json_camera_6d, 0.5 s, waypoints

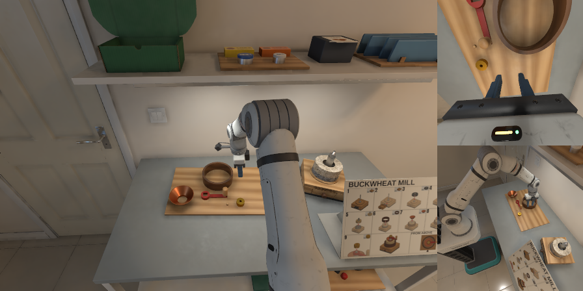R 101 120 922, 12 79 60, 6 -61 79, 36. Base. Camera 784, 0 -79 -61
{"arm": {"position": [0.101, 0.120, 0.922], "rotation": [-0.991, 0.064, 0.118, 0.055, -0.605, 0.794], "gripper": 0.036}, "base": [0.000, 0.000, 0.000]}

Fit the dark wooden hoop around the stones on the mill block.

{"arm": {"position": [-0.005, 0.142, 0.923], "rotation": [-1.000, 0.009, -0.001, -0.006, -0.604, 0.797], "gripper": 0.033}, "base": [0.000, 0.000, 0.000]}
